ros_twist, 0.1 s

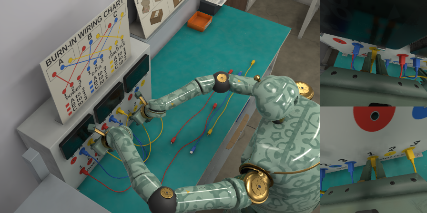R 723 86 86, 66 -1 -75, -1 -100 1, 14. L 713 345 201, 66 1 -75, 2 -100 0, 14. Base. Camera 100 822 1369, 33 -52 -78, -84 -54 0

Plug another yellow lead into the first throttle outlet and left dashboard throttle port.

right_twist: {linear: {x: 0.000, y: 0.000, z: 0.000}, angular: {x: 0.00, y: 0.00, z: 0.00}}
right_gripper: {position: 0.000}
left_twist: {linear: {x: 0.026, y: 0.000, z: 0.001}, angular: {x: 0.00, y: 0.00, z: 0.00}}
left_gripper: {position: 0.000}
cmd_vel: {linear: {x: 0.000, y: 0.000}, angular: {z: 0.00}}
